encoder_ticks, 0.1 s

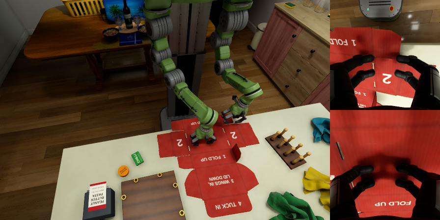R joints -23 2 52 43 141 118 72, 516 -12 0, 2 2 -100, -1 100 2, 44, tips 19 -30 130, 18 30 130, -18 30 131, -18 -31 130. L joints 6 -26 56 81 69 -145 -33, 417 184 37, 1 -19 -98, -1 98 -19, 43, tips 18 30 131, 18 -30 130, -18 -30 130, -18 30 130. Torso joints 700. Base. Camera 968 -259 929, -61 5 -79, 12 99 -3
1791,2072,2639,2540,3649,3394,2867,44,19,-30,130,18,30,130,-18,30,131,-18,-31,130,2115,1750,2685,2972,2838,402,1668,43,18,30,131,18,-30,130,-18,-30,130,-18,30,130,700,0,0,2048

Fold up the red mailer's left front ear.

1797,2072,2610,2540,3680,3361,2878,49,18,-32,134,18,34,133,-18,30,131,-18,-37,134,2132,1698,2673,3020,2820,410,1640,44,18,31,130,18,-30,130,-18,-30,130,-18,30,131,698,0,0,2048
